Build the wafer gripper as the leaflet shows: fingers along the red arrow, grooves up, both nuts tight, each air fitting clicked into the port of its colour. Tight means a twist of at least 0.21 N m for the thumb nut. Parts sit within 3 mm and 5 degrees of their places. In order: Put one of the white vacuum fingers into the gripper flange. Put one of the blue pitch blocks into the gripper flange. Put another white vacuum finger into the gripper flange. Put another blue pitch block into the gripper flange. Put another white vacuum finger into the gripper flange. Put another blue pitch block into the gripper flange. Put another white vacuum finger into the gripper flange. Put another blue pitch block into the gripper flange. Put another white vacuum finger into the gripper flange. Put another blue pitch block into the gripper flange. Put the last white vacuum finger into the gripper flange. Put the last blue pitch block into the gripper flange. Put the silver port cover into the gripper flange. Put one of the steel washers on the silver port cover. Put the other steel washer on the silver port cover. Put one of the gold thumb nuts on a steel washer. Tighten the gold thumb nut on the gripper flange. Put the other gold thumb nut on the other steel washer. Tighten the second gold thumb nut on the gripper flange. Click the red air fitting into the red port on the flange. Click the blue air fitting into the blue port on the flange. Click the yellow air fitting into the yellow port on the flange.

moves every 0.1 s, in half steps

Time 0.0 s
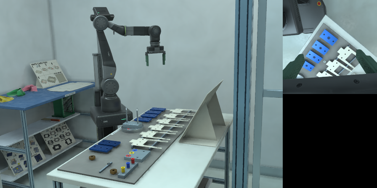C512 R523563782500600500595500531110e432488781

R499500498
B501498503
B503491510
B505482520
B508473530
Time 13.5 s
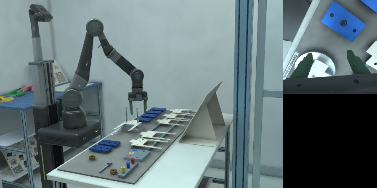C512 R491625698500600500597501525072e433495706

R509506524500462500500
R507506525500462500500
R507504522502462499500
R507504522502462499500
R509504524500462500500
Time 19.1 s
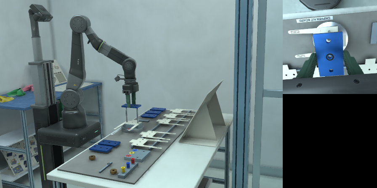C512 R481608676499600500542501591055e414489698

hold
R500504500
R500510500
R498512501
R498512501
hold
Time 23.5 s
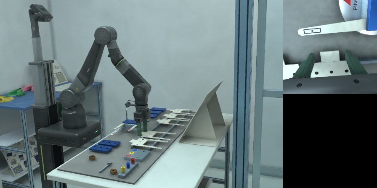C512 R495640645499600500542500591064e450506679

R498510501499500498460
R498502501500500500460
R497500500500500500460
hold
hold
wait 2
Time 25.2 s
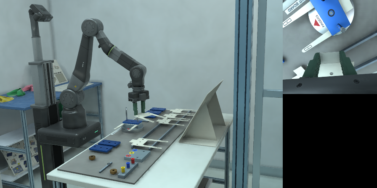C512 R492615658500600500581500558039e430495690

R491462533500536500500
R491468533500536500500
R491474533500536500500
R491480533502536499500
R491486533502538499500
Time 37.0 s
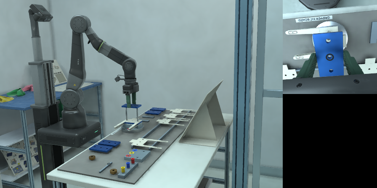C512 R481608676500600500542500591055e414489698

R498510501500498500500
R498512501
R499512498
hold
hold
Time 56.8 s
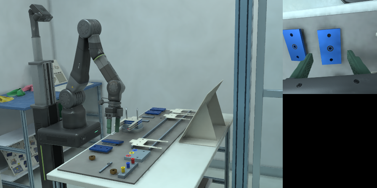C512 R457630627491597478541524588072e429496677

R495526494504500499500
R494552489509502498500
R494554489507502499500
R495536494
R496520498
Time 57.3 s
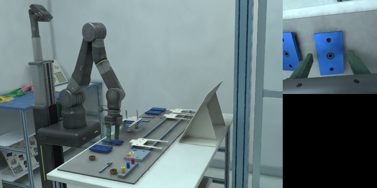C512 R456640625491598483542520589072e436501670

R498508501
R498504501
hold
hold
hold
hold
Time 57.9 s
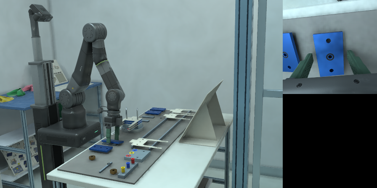C512 R456641625492598483542519589072e437502669

R498502501500500500460
R498502501500500500460
R498502501498500501460
hold
R498502501500500500460
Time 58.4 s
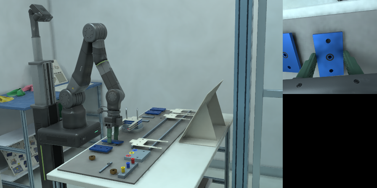C512 R456641625491598483542519589055e437502669

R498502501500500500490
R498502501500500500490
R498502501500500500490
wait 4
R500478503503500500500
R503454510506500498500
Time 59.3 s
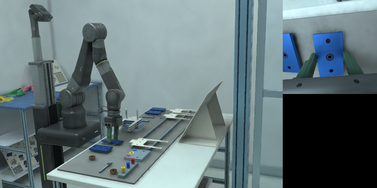C512 R456640625491598484542519589055e436501670

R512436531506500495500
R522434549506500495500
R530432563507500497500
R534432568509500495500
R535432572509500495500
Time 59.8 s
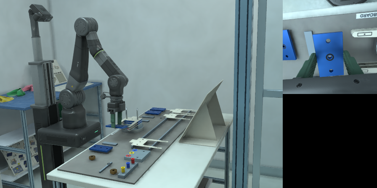C512 R462623637495599490542511590056e423493684

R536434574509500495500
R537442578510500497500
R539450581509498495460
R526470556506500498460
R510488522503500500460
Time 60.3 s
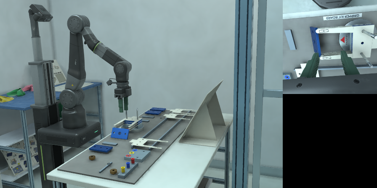C512 R471609656499600496542504591045e412489693

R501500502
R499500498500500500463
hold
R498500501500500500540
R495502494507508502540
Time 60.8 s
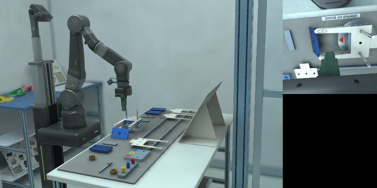C512 R471609656498600496542504591000e412489693

R488504484514520504540
R484506477521528507540
R484506477523530507540
R484506477523530507540
R484504477522530508540
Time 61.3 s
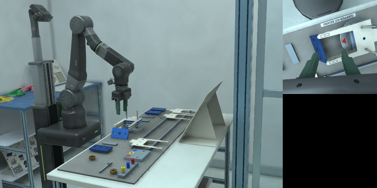C512 R468610651494599515562492578059e418491687

R484504477522530508540
R484506477522530508530
R484506477521530507500
R487506477521530507500
R487506477523532507500
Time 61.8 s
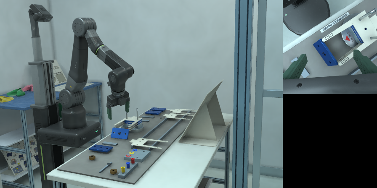C512 R464612645495593536582483555109e423494676

R485508478523530507500
R485510478522530508500
R488510479522530508500
R489512480523530507500
R489516480522530505500
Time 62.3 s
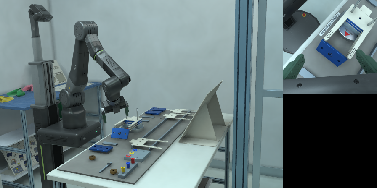C512 R461615639502583556595481526110e427500663

R491518482521530507500
R493520485522530508500
R494522489522530508500
R495524491521530507500
R498526497522530505500
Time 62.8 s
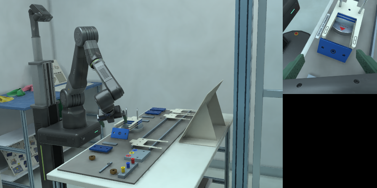C512 R460620634514571569599485495110e429507649

R500528500523530507500
R502530503522530508500
R505528506521530507500
R507528509521530507500
R506530511519528505500
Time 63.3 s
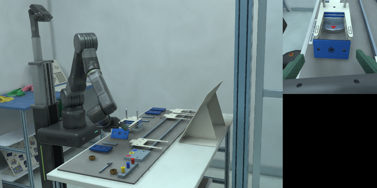C512 R461628635531557576594496465110e429515637

R505522509514518504500
R502508506
R501500504500502500500
hold
hold
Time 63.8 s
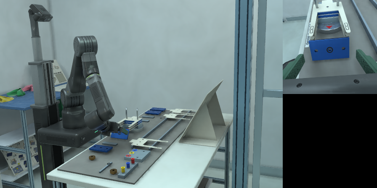C512 R462631636536553577590500457110e429517634

R504506512
R511520530503500498500
R516524539
R513520533502500499460
R509512524500500500460
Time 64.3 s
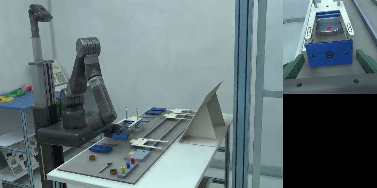C512 R464636642537551578591500458110e433520634

R503506513499500498460
R501502507
R501500504500500500490
R501500504500500500490
R501500504500500500490
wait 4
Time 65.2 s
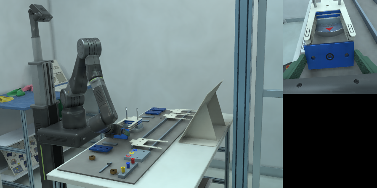C512 R465637643537551578591500457100e434520634

R495494494
R492486486497500500500
R490466485488500504500
R493446491478500510500
R496434501470500514500
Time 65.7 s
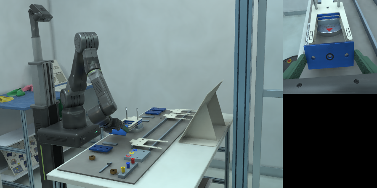C512 R463629640534561571590499457100e430513640

R502432509468500515500
R508434517468500515500
R512436524468500515500
R516442536468498515500
R519450543468498515500
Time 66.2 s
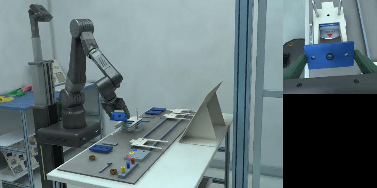C512 R466612646523584550591499458100e420496668

R522458549468500515500
R524462552468500515500
R526466556468500515500
R528472557468500515500
R529482559467500513500
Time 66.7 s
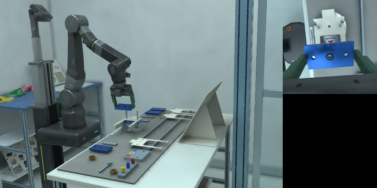C512 R473604660510597522591500458100e410489690

R529492559467500513500
R528502557470500514500
R525512554474500513500
R523520548483500508500
R518522539
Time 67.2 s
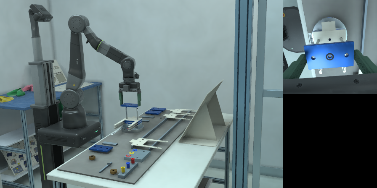C512 R480606675500600500591500459100e412489697

R509514524
hold
hold
hold
hold
R499498498498500501500
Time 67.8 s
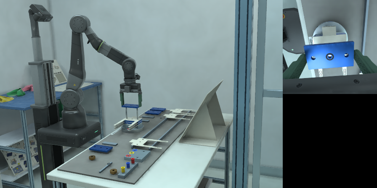C512 R481608677500600500591500459100e413489698

R499502498
R499506498500502500500
R499510498
R499512498
R500510500
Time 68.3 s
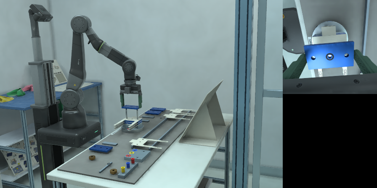C512 R481610676500600500591500458100e415490698

hold
hold
hold
R499538498
R499574498
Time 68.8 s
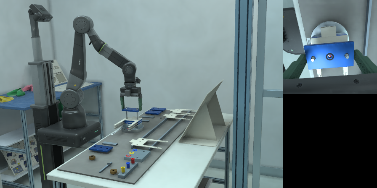C512 R481616676500600500591500458100e418490697

R498576501
R498552501500500500510
R497528500
R499510498
R497502500
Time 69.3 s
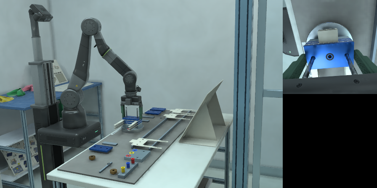C512 R481626676500600500591500458109e429494696

hold
hold
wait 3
R500470500
R500440500
R497418500
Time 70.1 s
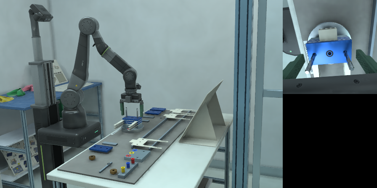C512 R481620676500600500591500458110e424492697

R498412497500496500460
R498432478500482500460
R499464460500470500460
R501492450498464501460
R501506450498462501500
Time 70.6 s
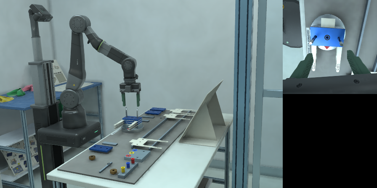C512 R481606669500600500597500475070e414489696

R501516450500460500500
R500520449500460500500
R498520450500462500500
R498522450500462500500
R498522450498462501500
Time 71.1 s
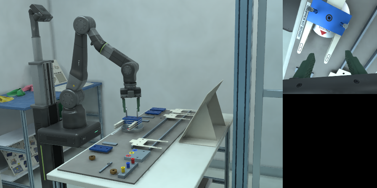C512 R482611656500600500599500511064e421491691

R500522452498462501500
R500522452499462498500
R500522449499462498500
R498522450500462500500
R500522452500462500500
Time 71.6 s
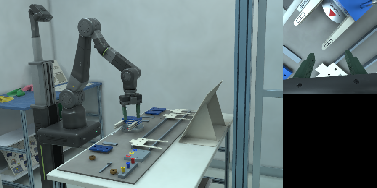C512 R482618642500600500589500545064e429495683

R500522452498462501500
R500520452498462501500
R498522450500462500500
R498522450499462498500
R500522452499462498500
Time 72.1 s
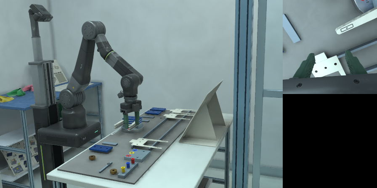C512 R482624629500600500568500574064e436499675

R500520452500462500500
R498522453500462500500
R499520457498466501500
R498510476497480500500
R499502493499492498500
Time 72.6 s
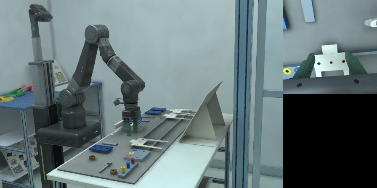C512 R483629618500600500543500590064e440504667

hold
hold
R498526501
R498552501
R498554501
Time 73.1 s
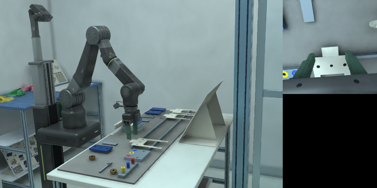C512 R482635618500600500542500591064e443506665

R498536501500502500460
R497518502500500500460
R498508501500500500460
hold
R498500501500500500460
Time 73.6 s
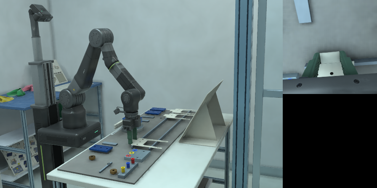C512 R482640618500600500543500590039e446509662

R498498501500500500490
R498498501500500500490
R498498501500500500490
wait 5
R500474510499506498500
R500450523499514498500
R501440540500524500500
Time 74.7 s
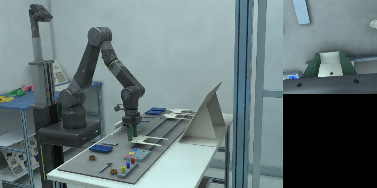C512 R483635620500600499547500588039e443506666

R501444553500532500500
R502450557500536500500
R502456557500538500500
R502460557500538500500
R502462557500536500500
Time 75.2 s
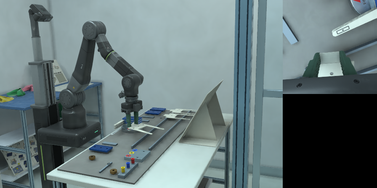C512 R483623634500600499573501568039e435498678

R501464558502536499500
R502464557502538499500
R502464557500538500500
R502464560500538500500
R503464559500536500500
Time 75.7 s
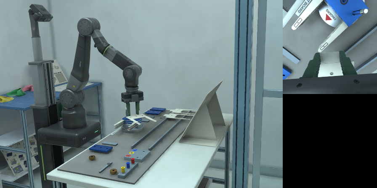C512 R484613649499600499592501539039e426493687

R502466557500536500500
R501470556502538499500
R501474556502538499500
R502478557500538500500
R502484557500538500500
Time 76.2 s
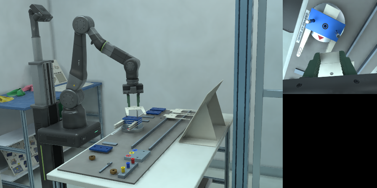C512 R485606665499600500600501506039e418490694

R502492557499536498500
R502500557499536498500
R502506557500538500500
R502514554502538499500
R503520552502534499500
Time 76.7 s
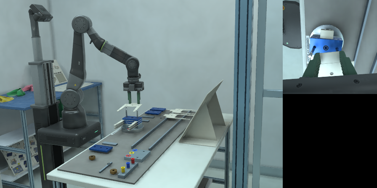C512 R485607680500600499596500471039e416490699

R501522546500530500500
R498514527500518500500
R499504508
hold
hold
